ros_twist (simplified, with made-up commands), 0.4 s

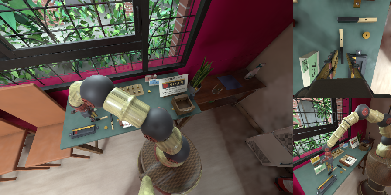R 549 383 58, 0 0 -100, -99 17 0, 32. Base. Camera 40 163 905, 47 -27 -84, -48 -88 1

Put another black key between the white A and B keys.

twist: {linear: {x: 0.001, y: -0.001, z: -0.014}, angular: {x: 0.01, y: 0.00, z: -0.01}}
gripper: {position: 0.032}
cmd_vel: {linear: {x: 0.000, y: 0.000}, angular: {z: 0.000}}
